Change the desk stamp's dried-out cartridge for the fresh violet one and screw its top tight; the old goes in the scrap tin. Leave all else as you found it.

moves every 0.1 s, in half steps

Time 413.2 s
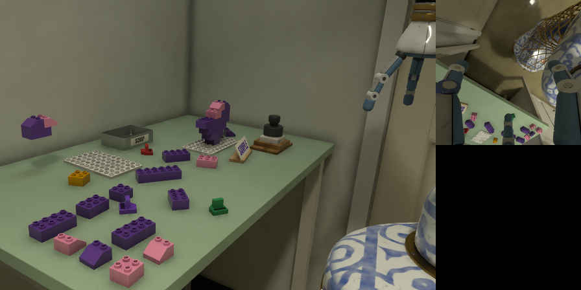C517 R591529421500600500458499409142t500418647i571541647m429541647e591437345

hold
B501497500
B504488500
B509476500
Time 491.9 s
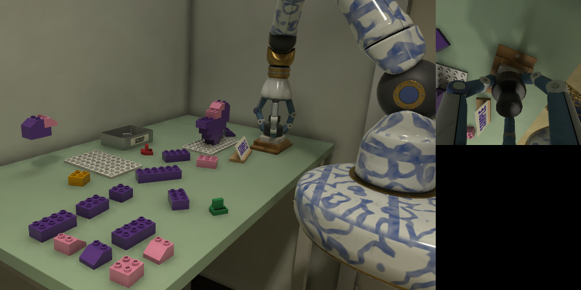C517 R545567511500600500569500428049t500468646i530515646m475519646e546454446

R499500498500560500500t500520493i468490486m525483486
R499500498498558501500t500519493i467491486m524481487
R499500498498560501500i467492486m522481487
R500500500500556500500i464495486m518478489
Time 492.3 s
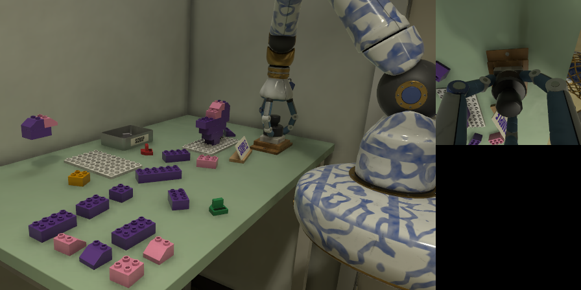C517 R545567511500600500535500406049t500468646i532510645m480524645e542456445

R499500498500538500500i463498486m516474489
Rt500518493i464502487m513471489
Rt501517494i465505488m510469490
Rt501516494i466506488m509468490
Rt501512496i474503492m508476493
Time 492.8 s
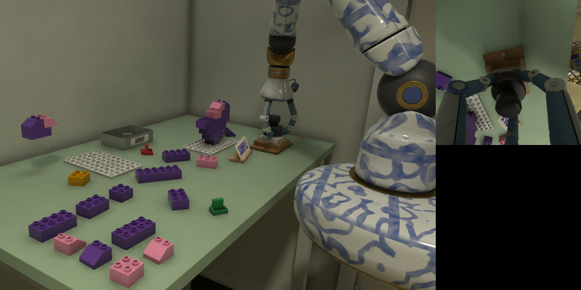C517 R546567511500600500526500403049t500467646i531510645m480524645e541457444

R497500499498502501500t500505499i492499499m504494499
R497500499498500501500t500501500i501499500m500501500
R497500499500498500500t500499500i501500500m499501500
R499500498500496500500t500499500i501501500m498500500
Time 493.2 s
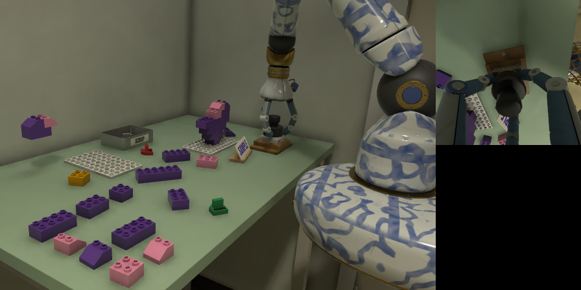C517 R545567511500600500528500404053t500465646i535509646m480526645e541456445

R499498498500494500500t500498500i500501500m497501500
R500494500500494500500t500495500i503504500m492502501
R500476500500496500500t500488500i508510500m485501501
R502454499500498500500t500484500i511515500m480501501
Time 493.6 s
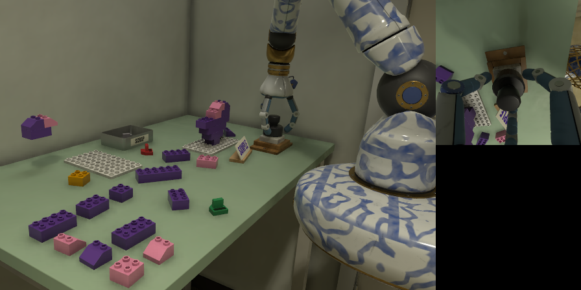C517 R545564510500600500531500405069t500456646i540516646m469527646e542455444

R502426499500496500500m483500500
R502406496500490500500i505507500m489500500
R507400486500468500500
R512406475499448498500i500502500
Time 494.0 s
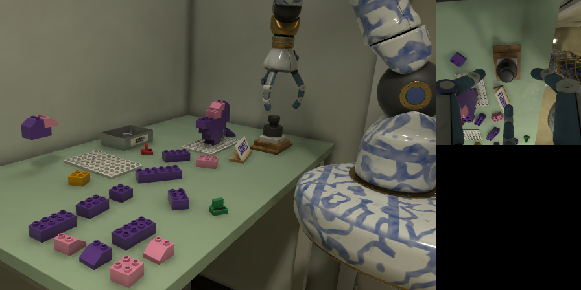C517 R546545508499600501546501411089t500447646i546525646m455527646e549448436

R514432474499444498500
R510458479499452498500
R504480488499472498500
hold
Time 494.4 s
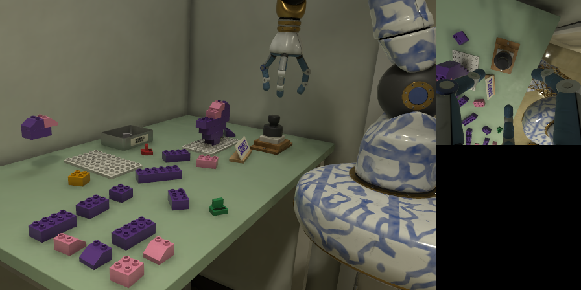C517 R548537505500600501569500427089t500447646i546526646m455527646e559442430

R500500500
hold
hold
hold
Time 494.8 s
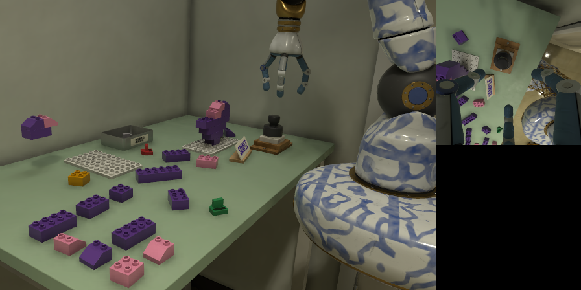C517 R548537505500600500569500427089t500447646i546526646m455527646e559443430

hold
hold
hold
hold
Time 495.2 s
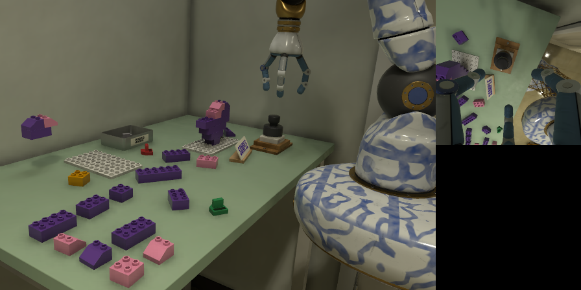C517 R548537505500600500569500427089t500447646i546526646m455527646e559443430

hold
hold
hold
hold
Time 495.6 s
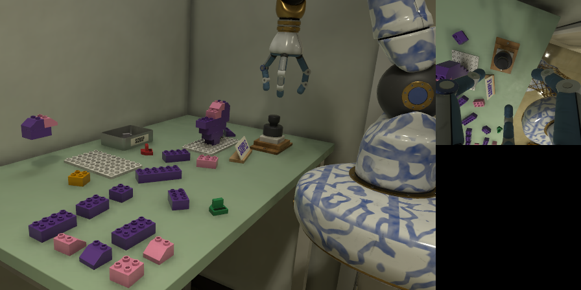C517 R548537505500600500569500427089t500447646i546526646m455527646e559443430

done
